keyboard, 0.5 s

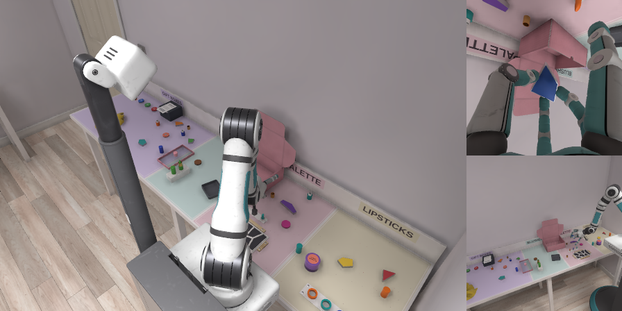R 77 1013 1001, 17 58 80, -61 -57 54, 36, tips 0 -26 146, 92 -30 144, 16 21 146, -15 21 147, -89 -29 145. Base. Camera 1213, -2 65 76, 100 2 0

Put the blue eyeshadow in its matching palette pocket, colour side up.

> a11 f28 s25 k8 e1 j3 x15
